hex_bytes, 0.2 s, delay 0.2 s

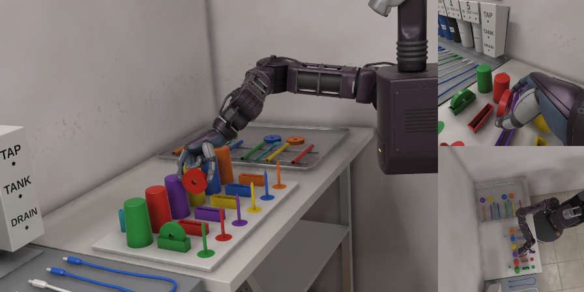R -95 436 1213, -19 85 -49, -95 -3 32, 36, tips 13 5 105, 13 70 105, 5 38 53, -8 35 47, -18 35 43. Base. Camera 555, -3 29 96, 100 9 0

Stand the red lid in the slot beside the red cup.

85A7DE8CC7C586188CBCB7EB7FA7F8800800800800800800800800800800800800800800800
